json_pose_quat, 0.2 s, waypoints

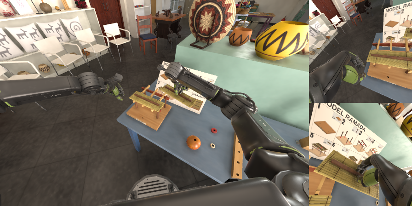R 568 -230 980, -1 0 -100, 57 -82 0, 7, tips 15 34 124, 24 55 126, 6 56 125, -10 42 56, -22 42 51. L 551 119 1004, 1 -26 -97, -100 -1 -1, 16, tips 15 -32 124, 23 -63 125, 7 -62 125, -10 -40 66, -22 -39 59. Base. Head -8 48. Camera 103 -11 1422, 66 -9 -74, -14 -99 0
{"right": {"position": [0.568, -0.230, 0.980], "rotation": [0.001, -0.954, -0.300, 0.005], "gripper": 0.007, "thumb": [0.015, 0.034, 0.124], "index": [0.024, 0.055, 0.126], "middle": [0.006, 0.056, 0.125], "ring": [-0.010, 0.042, 0.056], "little": [-0.022, 0.042, 0.051]}, "left": {"position": [0.551, 0.119, 1.004], "rotation": [0.090, 0.705, -0.697, 0.095], "gripper": 0.016, "thumb": [0.015, -0.032, 0.124], "index": [0.023, -0.063, 0.125], "middle": [0.007, -0.062, 0.125], "ring": [-0.010, -0.040, 0.066], "little": [-0.022, -0.039, 0.059]}, "base": [0.000, 0.000, 0.000], "head": [-0.141, 0.833]}

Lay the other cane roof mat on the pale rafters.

{"right": {"position": [0.595, -0.182, 0.984], "rotation": [0.003, -0.938, -0.346, -0.001], "gripper": 0.000, "thumb": [0.017, 0.051, 0.119], "index": [0.022, 0.046, 0.123], "middle": [0.005, 0.049, 0.122], "ring": [-0.009, 0.041, 0.057], "little": [-0.021, 0.042, 0.050]}, "left": {"position": [0.544, 0.132, 1.002], "rotation": [0.090, 0.705, -0.697, 0.094], "gripper": 0.015, "little": [-0.021, -0.039, 0.058]}}
